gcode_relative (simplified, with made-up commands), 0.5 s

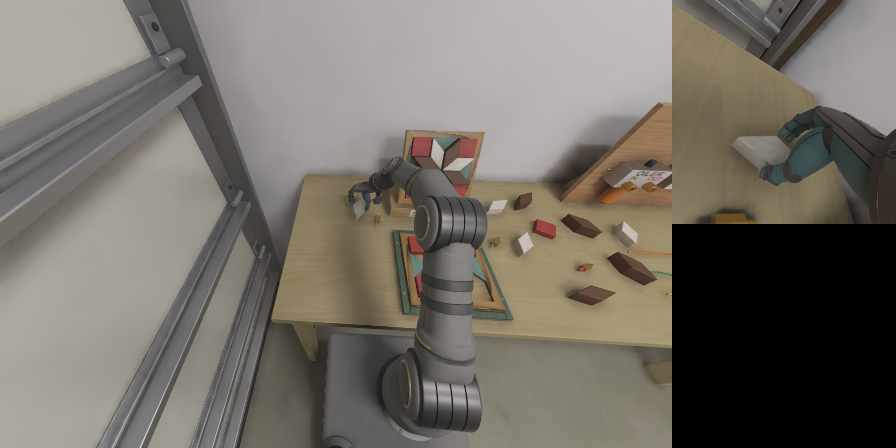R 599 110 886, 0 0 -100, 58 81 0, 49, tips 13 8 105, 18 70 106, 3 70 105. Base. Camera 17 163 1459, 65 3 -76, 5 -100 0

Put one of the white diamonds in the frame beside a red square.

G91 G1 X0.8 Y-0.3 Z0.7 A0.0 B0.0 C0.0 S21.1
M100 (thumb) 1.0 13.4 -2.1
M100 (index) -0.4 -10.5 -1.2
M100 (middle) 0.0 -5.7 -0.5
